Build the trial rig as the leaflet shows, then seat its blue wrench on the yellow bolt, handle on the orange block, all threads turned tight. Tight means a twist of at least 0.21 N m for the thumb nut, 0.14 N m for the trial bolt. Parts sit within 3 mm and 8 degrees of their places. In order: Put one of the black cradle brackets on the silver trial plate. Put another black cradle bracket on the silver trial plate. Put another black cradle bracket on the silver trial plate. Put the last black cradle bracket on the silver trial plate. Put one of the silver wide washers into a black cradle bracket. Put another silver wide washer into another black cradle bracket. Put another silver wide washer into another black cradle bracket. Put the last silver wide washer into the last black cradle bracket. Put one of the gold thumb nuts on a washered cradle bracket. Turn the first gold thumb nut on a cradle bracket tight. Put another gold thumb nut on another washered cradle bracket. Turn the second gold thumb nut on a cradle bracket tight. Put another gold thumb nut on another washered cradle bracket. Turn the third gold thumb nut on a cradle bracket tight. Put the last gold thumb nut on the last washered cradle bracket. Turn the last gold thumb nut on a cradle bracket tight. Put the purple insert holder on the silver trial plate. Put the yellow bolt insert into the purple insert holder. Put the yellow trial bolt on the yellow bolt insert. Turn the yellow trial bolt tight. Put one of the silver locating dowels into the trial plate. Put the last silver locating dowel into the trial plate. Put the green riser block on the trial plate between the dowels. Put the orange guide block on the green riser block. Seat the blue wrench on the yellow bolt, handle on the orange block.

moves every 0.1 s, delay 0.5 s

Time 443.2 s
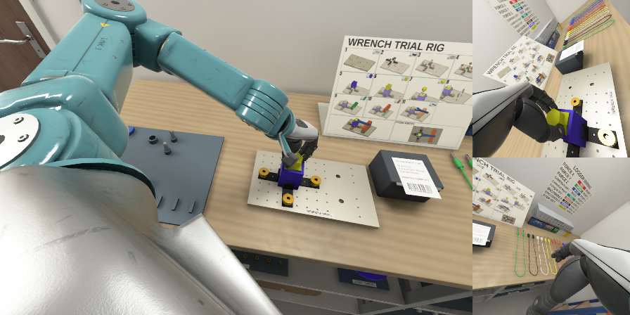C550 R638543255500600501577500564096t515488623i521606624m504606625e603501167 L537601335504600502415505447031t515475624i524429625m507429625e450536351 E550550

L499501500500528500500t503466486m499518493e487494496
L499501500500529500500t503468487i498517495m499517494
L500500500500527500500t503470488i498516495m499515494
L500500500500525500500t502472490i498515496m500514495
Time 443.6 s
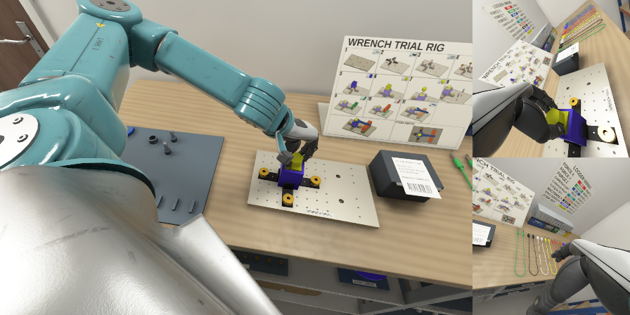C550 R638543255500600501577500564096t515488623i521606624m504606625e603501167 L537602335504600502410505457028t516473624i524431625m506431625e447536351 E550550

L500500500500524500500t502473490i498514496
L500500500500523500500t502474491i498513496m500513495
L500500500500522500500t502475491
L501500500500523500500t501475492i499513497m499513496
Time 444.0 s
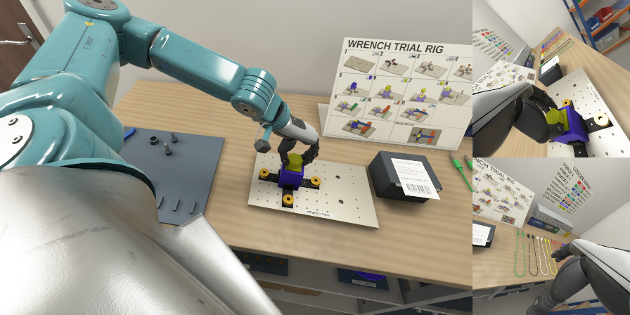C550 R638544255500600501577500564096t515488623i521606624m504606625e603501167 L537603335505600500400505495028t515474624i524431625m506431625e443534350 E550550

L500500500500526500500
L500500500500530500500t501473490i499514496m499514495
L500500499500533500500
L501500499499531500500
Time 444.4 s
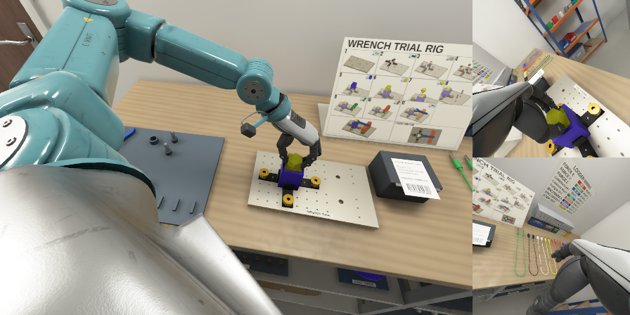C550 R638544255500600501577500564096t515488623i521606624m504606625e603501167 L537603335505600499404505528028t515474624i523431625m507431625e445533350 E550550

L501500499499525500500t499471490i498515496m500512495e520502502
L500500499500515500500
hold
Lt495471489i499516495m500511496
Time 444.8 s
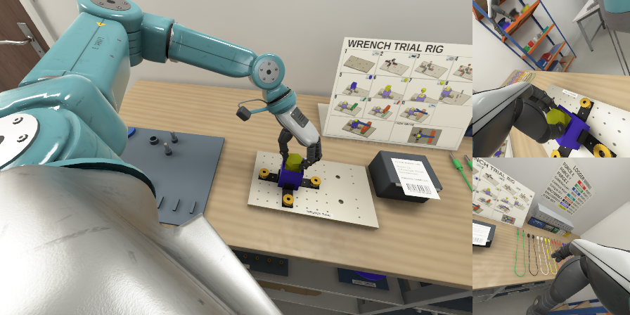C550 R638544255500600501577500564096t515488623i521606624m504606625e603501167 L537603335504600497424505564028t517474624i524431625m506432625e451536351 E550550

hold
L500500499500502500500
L500500499500511500500t495472490i498513497
L501500499500519500500
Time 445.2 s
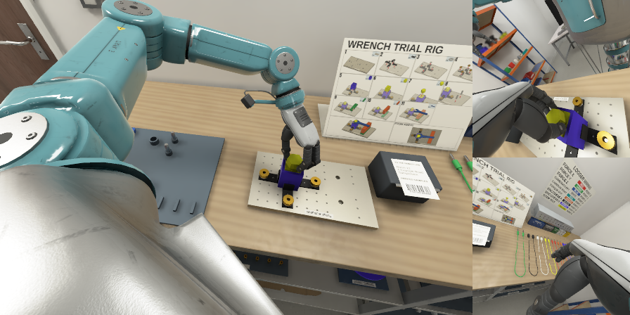C550 R638544255500600501577500564096t515488623i521606624m504606625e603501167 L538603335503600496441505580027t520474624i523431625m506433624e457538352 E550550

L501500499500515500500
Lt494474491i498510497m501511496
L501500499t493475491i498509497m501510496
Lt492476492
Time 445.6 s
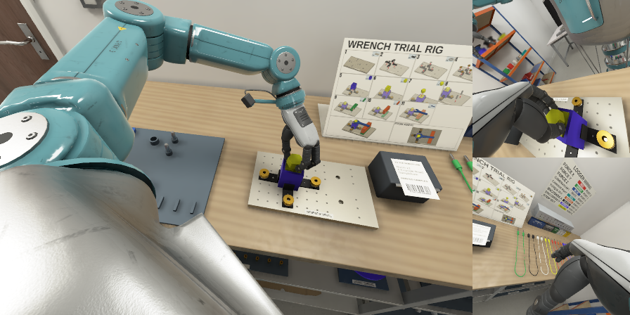C550 R638544255500600501577500564096t515488623i521606624m504606625e603501167 L537603335502600495446505584025t519473624i524434624m505433625e458538352 E550550

Lt492477492i499508497
Lt491477492m501509496
hold
Lt491476491m501510496
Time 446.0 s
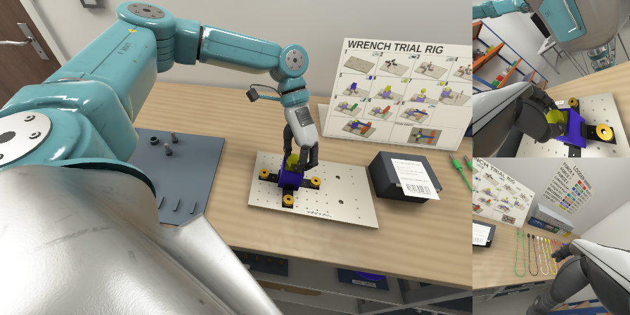C550 R638544255500600501577500564096t515488623i521606624m504606625e603501167 L537603335502600495457505590025t519474624i524434624m505433625e462539352 E550550

L501500499501503499500t491473490i499510497m500511496
L502500499501511499500m500512496
L502500499500519500500t491472489i498510497
L502500499500516500500
Lt489473490
hold
Lt487474490
Lt486475490i499508498
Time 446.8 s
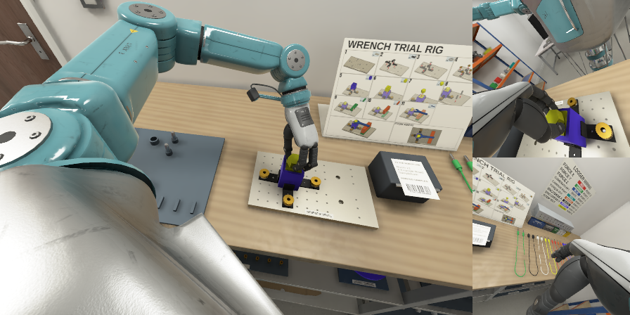C550 R638544255500600501577500564096t515488623i521606624m504606625e604501167 L537603335501600495465505594024t519473624i524435624m505432625e466539352 E550550

hold
Lt486476491m502511496
hold
Lt495483495i500506498m501508497
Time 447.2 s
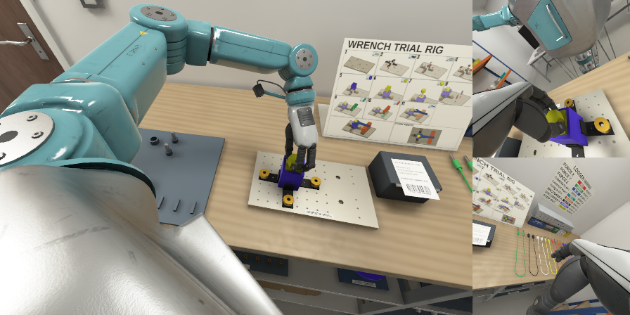C550 R638544255500600501577500564096t515488623i521606624m504606625e604501167 L537603335501600495474505596024t520473624i523435624m505432625e467540352 E550550

L502500499500499500500t496494498i500502499m500503499e499495500
L502500500500496500500t499500500i500499500m499500500
L501500500501494500500t499501500i499498500m499498500
L501500500501494500500t499501500i499498500m500498500
L501500500500495500500t498502500i500497500m500497500
L500500500500497500500t497506500i500494501m500494500
L500498500500498500500t495509500i500491501m501493500
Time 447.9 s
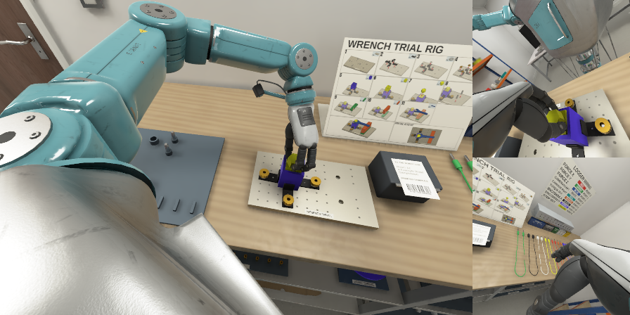C550 R638544255500600501577500564096t515488623i521606624m504606625e603501167 L537603335501600494471506596026t522474624i524434624m505432625e466538352 E550550

L500494500t494509500i500493501
L500488500t496504500
L500484501
L500485501t499499500
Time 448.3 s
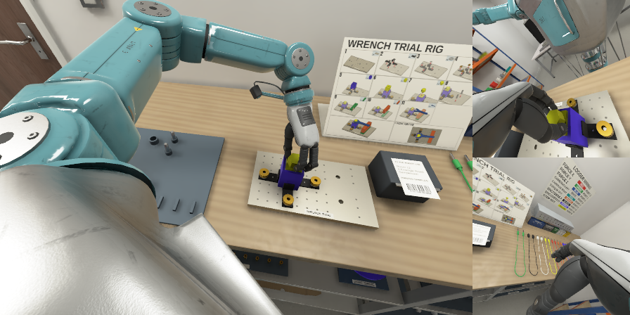C550 R638544255500600501577500564096t515488623i521606624m504606625e603501167 L537603335501600495464505593033t521477624i523430624m505428625e464538352 E550550

L500487500
L500492499i500499500
hold
hold
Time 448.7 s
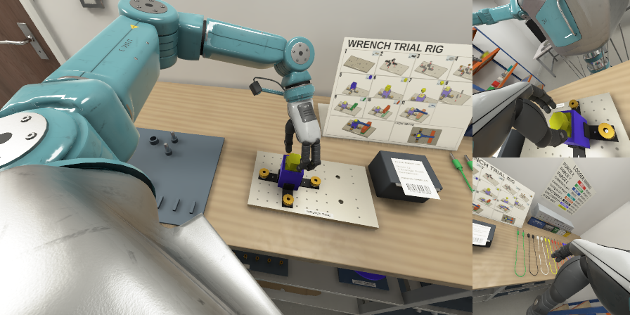C550 R638544255500600501577500564096t515488623i521606624m504606625e603501167 L538598335502600495464505593046t516485624i523424625m506423625e463536352 E550550

hold
Li500498500
Lt500506501i499491501m500509497
Lt500516501i496482501m499525480
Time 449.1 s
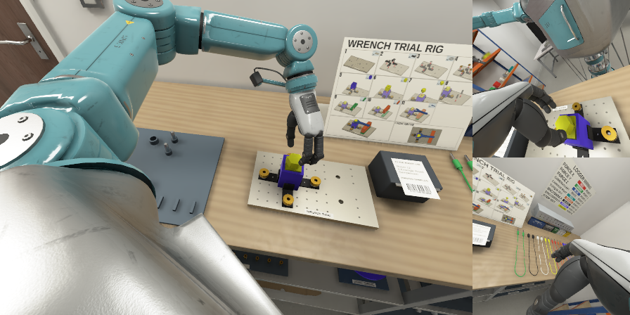C550 R638544255500600501577500564096t515488623i521606624m504606625e603501167 L537595335501600495464505593046t515484624i523423625m506423625e463535352 E550550

Lt500524500i493477499m500532460
Lt500522498i494481497m500521460
Li495490497m501509474
Lm501501488
Lm501501494
Lm500500496
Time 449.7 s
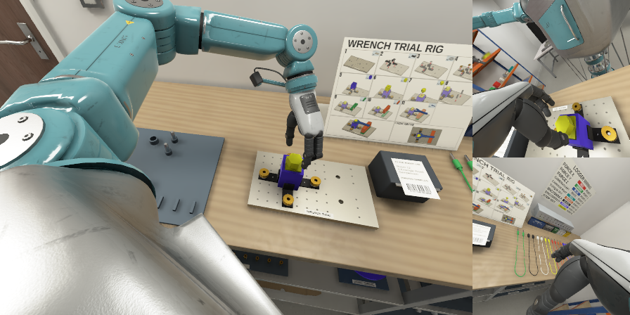C550 R638544255500600501577500564096t515488623i521606624m504606625e603501167 L537595335501600495464505593057t515499625i520405626m505448604e463535352 E550550

hold
hold
hold
hold
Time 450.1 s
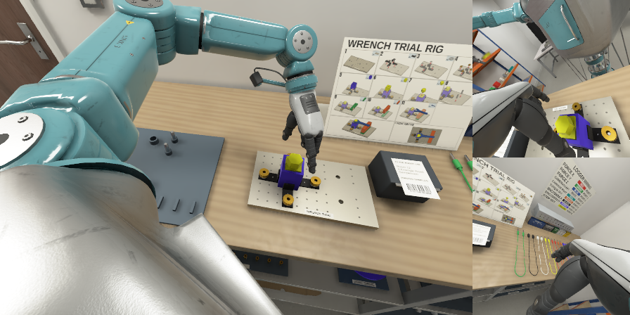C550 R638544255500600501577500564096t515488623i521606624m504606625e603501167 L537595335501600495464505593071t515512623i515395624m506456577e463535352 E550550

L491497503t500498501i500509502
L481494506t500492501i500514502
L472495509t500488501i500517501
L468498510t500487501i500512500e470497497
L466500511i500511500
L466500510500501500500i500512500
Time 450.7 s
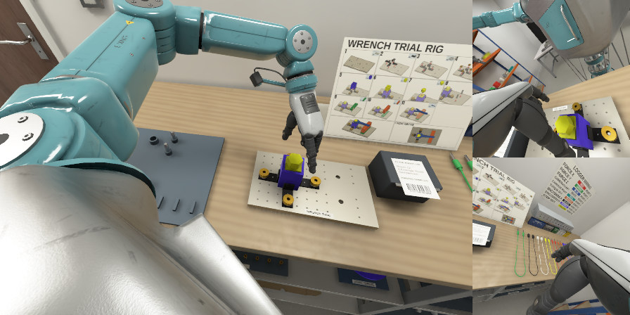C550 R638544255500600501577500564096t515488623i521606624m504606625e603501167 L536594335501600495464505593070t515512623i515397624m506456575e461535352 E550550

L466500510t500497498i500512500
L467500511t500493499i500512500
L467500510t500490500i500505500
L466500510t500489500i500505500
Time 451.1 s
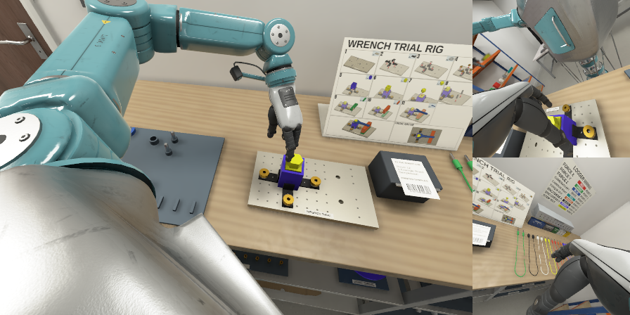C550 R638544255500600501577500564096t515488623i521606624m504606625e603501167 L523593339502600495464505593046t515497626i515415625m506456575e449535351 E550550

L466500510t500489500i500504500
L467500511t500490500i500504500
L467500511501500501500i500501500
L466500510t500492499i501511498m500500499
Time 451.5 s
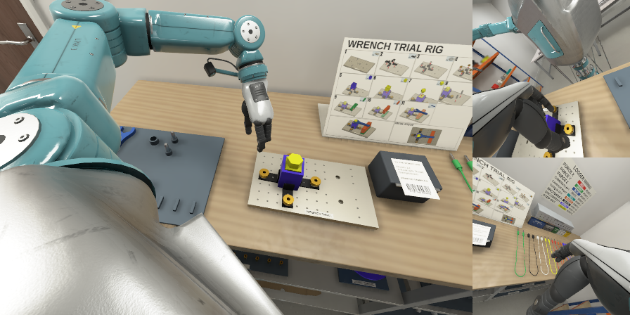C550 R638544255500600501577500564096t515488623i521606624m504606625e603501167 L509593344502600495464505593033t515491624i515428625m506457574e437536348 E550550

L466500510t500499500i500501500m500499500
L466500510t500498500i500502500m500499500
L467500510t500498500i499496500m500500501
L467500510i499498500
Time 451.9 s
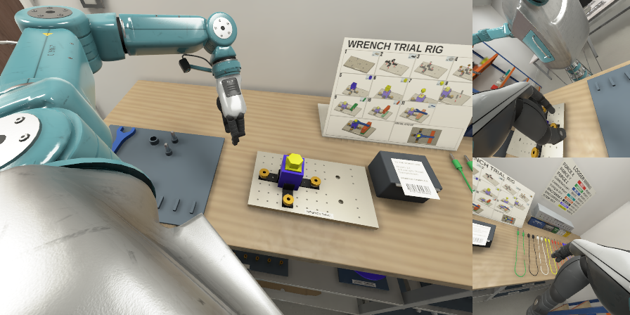C550 R638544255500600501577500564096t515488623i521606624m504606625e603501167 L495593348502600496464505593020t515479625i515432626m506457574e426538343 E550550

L467500510
L466500511500501500500e488505489
L466500511i500499500e489506490
L467500510e490504490
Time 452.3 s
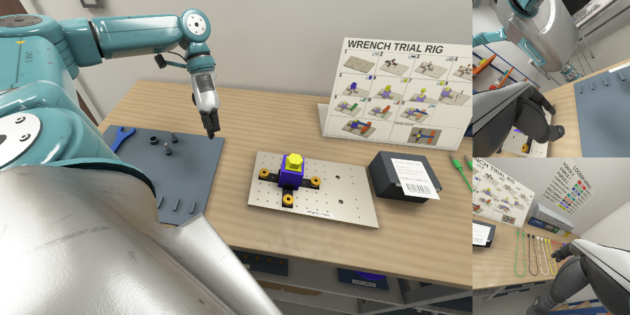C550 R638544255500600501577500564096t515488623i521606624m504606625e603501167 L480593353502600496464504593015t515475624i516435625m506456574e418539338 E550550

L467500510500500501500e491503490
L467502510
L470510509
L475518508
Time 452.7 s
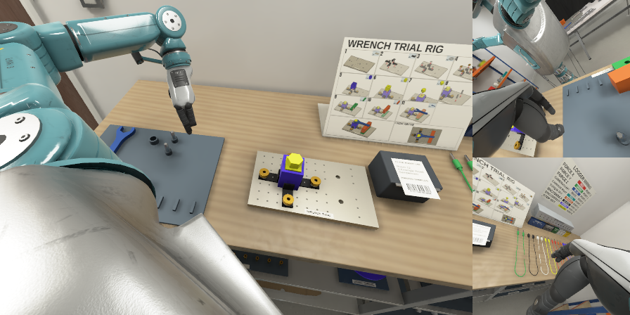C550 R638543255500600501577500564096t515488623i521606624m504606625e603501167 L465592357502600496465505594014t515474624i515433625m506456575e412540333 E550550

L485526505
L494531502
L499529500
L500522500
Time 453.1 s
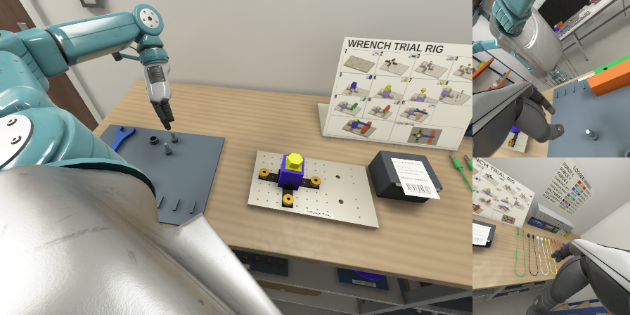C550 R638544255500600501577500564096t515488623i521606624m504606625e603501167 L452594361502600496465505594014t515474624i515433625m506456575e408542330 E550550

L500512500
hold
hold
hold
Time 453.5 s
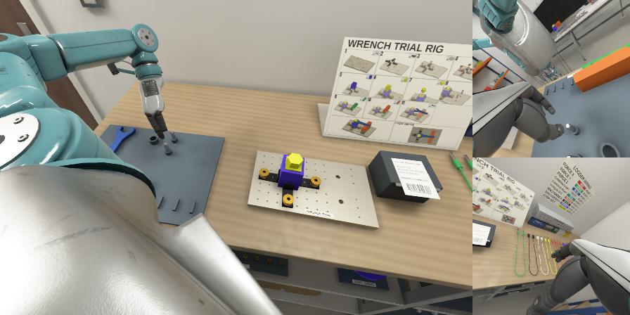C550 R638544255500600501577500564096t515488623i521606624m504606625e603501167 L448606363501600496465505594014t515474624i515433625m506456575e409542331 E550550

L501509500501500500500
L501518499
L500520499
L500517500
L500510500
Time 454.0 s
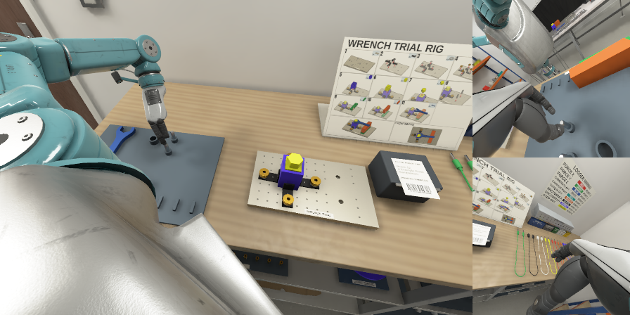C550 R638544255500600501577500564096t515488623i521606624m504606625e603501167 L448609363501600496465504594014t515474624i515433625m506456575e410542331 E550550

hold
L500500500
hold
hold
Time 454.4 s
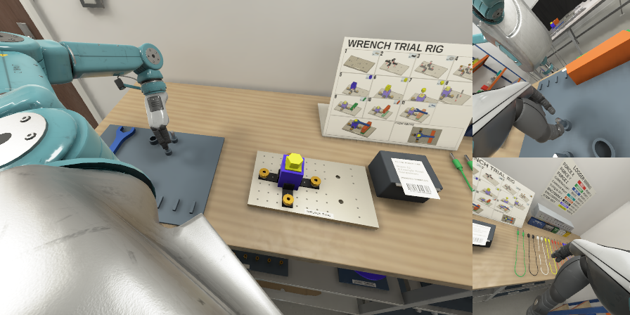C550 R638544255500600501577500564096t515488623i521606624m504606625e603501167 L448616362501600497465504594014t515474624i515433625m506456575e411542333 E550550

Lt500496500i500504500
hold
Lt500496500i500504500
Lt500496500i500504500
Li500504500
Lt500496500i501504500
Lt500496500i501505500
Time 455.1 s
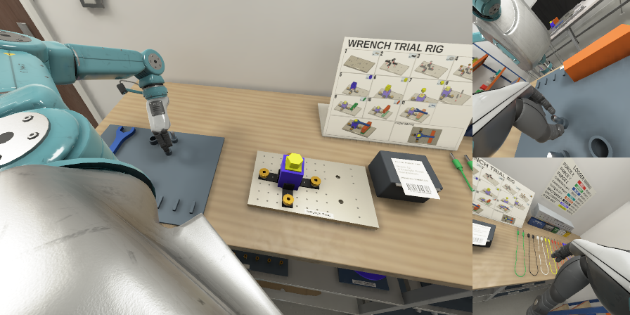C550 R638544255500600501577500564096t515488623i521606624m504606625e603501167 L448618362501600497465503594011t515472624i515434625m506456575e412542333 E550550

Li500504500
Lt500501500i500501500
Lt500495498i501505498m500500499
Lt501489496i502511496m500500497
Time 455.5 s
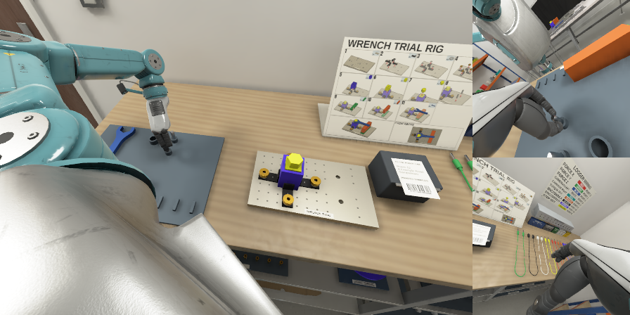C550 R638544255500600501577500564096t515488623i521606624m504606625e603501167 L448618362501600497465503594005t516468624i515439625m506456575e412542333 E550550

Lt501484494i502514494
Lt501485495m500500497
Lm500500497
Lm500500497
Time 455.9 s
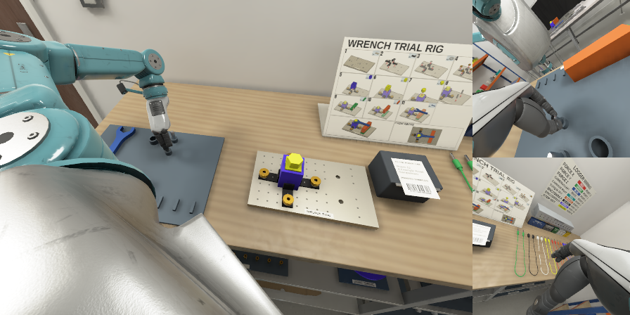C550 R638544255500600501577500564096t515488623i521606624m504606625e603501167 L448618362501600497465503594002t515467625i516442626m506456575e412542333 E550550

Lm500500497
Lm500500497
L500495500
L500486500m500500497
